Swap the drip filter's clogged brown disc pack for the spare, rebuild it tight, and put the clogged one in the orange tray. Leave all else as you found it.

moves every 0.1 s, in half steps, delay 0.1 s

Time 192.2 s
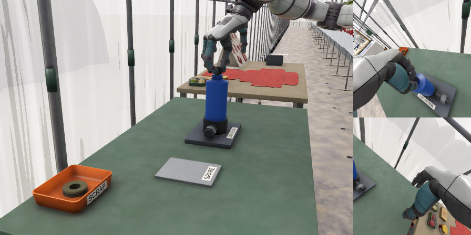C518 R555539591500600500401500515094t522500653i530615655m505615655e680509643 L535548519500600499587500548022t522465653i533423654m509422654e575457427

L499500494502610500500e506530372
L497500497502606500500
L497500495502600500500e511536395
L497500495503590497500t499474491
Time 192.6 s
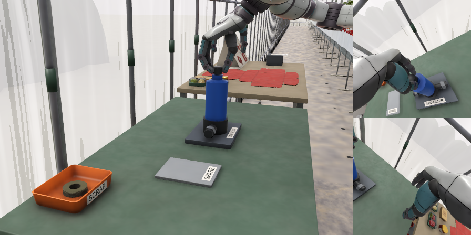C518 R555539591500600500401500515094t522500653i530615655m505615655e680509643 L535548519500600498598500481022t523465653i533423654m508422654e575464403

L497500495503580497500e509534432
L495500497503574497500
L495500497502570498500t498475492
L495500497502568498500e496540474
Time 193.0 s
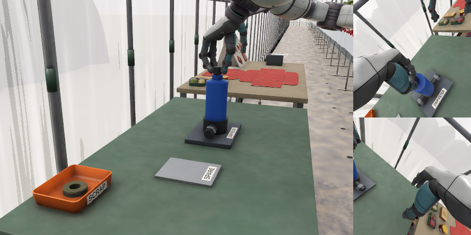C518 R555539591500600500401500515094t522500653i530615655m505615655e680509643 L535548518500600499565500424022t523464653i533423654m508422654e576471389

L495500497502566498500e490554484
L496498499502564498500e483584487
L496498499502568498500e477604499
L495498497502572498500t498475491
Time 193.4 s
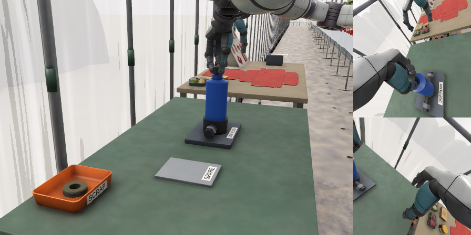C518 R555539591500600500401500515094t522500653i530615655m505615655e680509643 L535548518499600499523500403022t523464653i533423654m508422654e574483385

L496498499502574498500
L496498501500580498500
L496498501500590498500e475536571
L496498501500586498500t499486496i499506498m500507497
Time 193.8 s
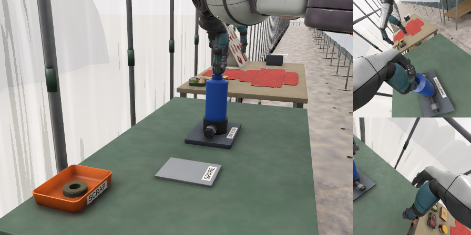C518 R555539591500600500401500515094t522500653i530615655m505615655e680509643 L535548518499600500476500403022t522464652i533422654m508421654e570498391

L496498501500570498500t500499500i500501500m500501500
L497498503498540498500t500501500i500499500m500500499
L498498502498500500500t500501500m500500499e498492509
L498498500498462500500m500499500e510484463
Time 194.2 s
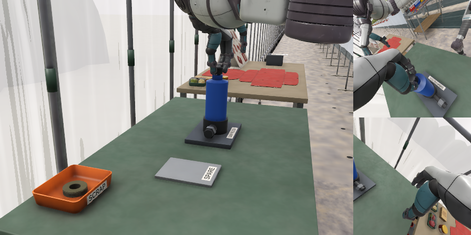C518 R555539591500600500401500515094t522500653i530615655m505615655e680509643 L535548518500600500433500426025t523466653i534421655m508420654e566502404

L500498498498430500500t499500500i500499500
L500500498500412500500t499504500i500496500m500496501e524470423
L500500500502414502500t499507500i499491499m500493500
Re500498500 L500500500502422502500t499506500i499491499e524456443
